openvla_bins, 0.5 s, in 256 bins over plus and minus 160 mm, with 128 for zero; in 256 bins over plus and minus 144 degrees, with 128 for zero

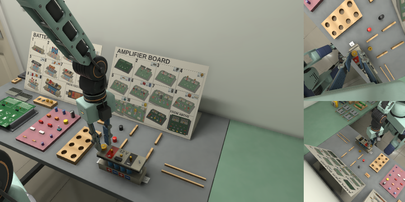R -163 135 754, -1 81 59, 71 -40 57, 26. Base. Camera 675, 2 -80 -59

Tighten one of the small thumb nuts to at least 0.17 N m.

128 134 133 128 120 122 19 128 128 128
